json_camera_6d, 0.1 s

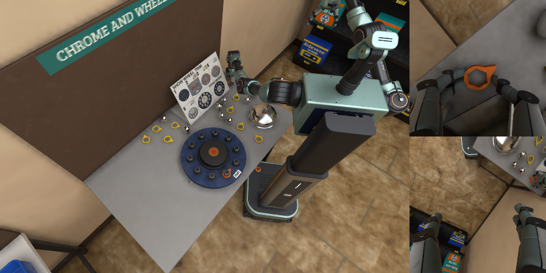R 656 -638 1279, 0 50 86, -99 -12 7, 126, tips 0 -75 146, 12 74 147, -12 74 147. L 190 -417 1714, -1 50 87, 16 86 -49, 45, tips 0 32 146, 12 -31 147, -12 -31 147. Base. Camera 1292, 0 -50 -87
{"right": {"position": [0.656, -0.638, 1.279], "rotation": [-0.134, 0.857, -0.498, -0.991, -0.117, 0.066], "gripper": 0.126, "thumb": [0.000, -0.075, 0.146], "index": [0.012, 0.074, 0.147], "middle": [-0.012, 0.074, 0.147]}, "left": {"position": [0.190, -0.417, 1.714], "rotation": [0.987, -0.138, 0.087, 0.163, 0.856, -0.490], "gripper": 0.045, "thumb": [0.000, 0.032, 0.146], "index": [0.012, -0.031, 0.147], "middle": [-0.012, -0.031, 0.147]}, "base": [0.000, 0.000, 0.000]}

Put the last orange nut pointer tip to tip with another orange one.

{"right": {"position": [0.656, -0.637, 1.280], "rotation": [-0.134, 0.856, -0.499, -0.991, -0.117, 0.067], "gripper": 0.126, "thumb": [0.000, -0.075, 0.146], "index": [0.012, 0.074, 0.147], "middle": [-0.012, 0.074, 0.147]}, "left": {"position": [0.191, -0.415, 1.716], "rotation": [0.986, -0.139, 0.087, 0.164, 0.854, -0.493], "gripper": 0.029, "thumb": [0.000, 0.025, 0.144], "index": [0.012, -0.026, 0.147], "middle": [-0.012, -0.026, 0.147]}, "base": [0.000, 0.000, -0.001]}
